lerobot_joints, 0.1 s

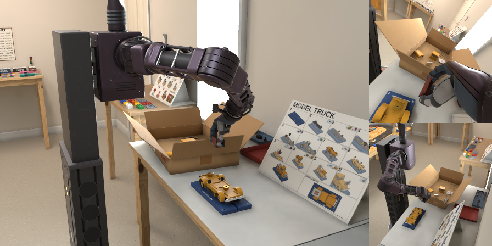R joints 96 73 -126 119 118 -42 -53, 327 -194 154, -21 4 -98, 19 98 0, 39, tips 13 12 104, 20 64 105, 5 64 105, -9 35 48, -18 35 43. Torso joints 745. Base. Camera -273 -1261 575, 39 88 -28, 91 -41 -1
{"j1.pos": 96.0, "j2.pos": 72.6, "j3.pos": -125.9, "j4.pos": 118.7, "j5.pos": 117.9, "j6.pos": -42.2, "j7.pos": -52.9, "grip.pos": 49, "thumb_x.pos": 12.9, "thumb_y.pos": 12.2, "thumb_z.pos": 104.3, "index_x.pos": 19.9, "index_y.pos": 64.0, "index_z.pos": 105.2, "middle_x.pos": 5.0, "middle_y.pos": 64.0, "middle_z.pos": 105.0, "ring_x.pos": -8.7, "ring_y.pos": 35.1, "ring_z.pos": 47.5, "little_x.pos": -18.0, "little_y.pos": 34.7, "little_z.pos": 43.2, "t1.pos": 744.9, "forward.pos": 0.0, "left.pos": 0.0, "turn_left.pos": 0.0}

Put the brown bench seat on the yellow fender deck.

{"j1.pos": 95.2, "j2.pos": 80.5, "j3.pos": -128.2, "j4.pos": 121.9, "j5.pos": 109.8, "j6.pos": -34.5, "j7.pos": -41.1, "grip.pos": 30, "thumb_x.pos": 13.0, "thumb_y.pos": 28.2, "thumb_z.pos": 102.3, "index_x.pos": 19.1, "index_y.pos": 56.8, "index_z.pos": 103.9, "middle_x.pos": 5.7, "middle_y.pos": 56.9, "middle_z.pos": 103.9, "ring_x.pos": -8.9, "ring_y.pos": 35.1, "ring_z.pos": 47.4, "little_x.pos": -17.9, "little_y.pos": 34.7, "little_z.pos": 42.4, "t1.pos": 744.9, "forward.pos": -0.2, "left.pos": 0.0, "turn_left.pos": 0.0}
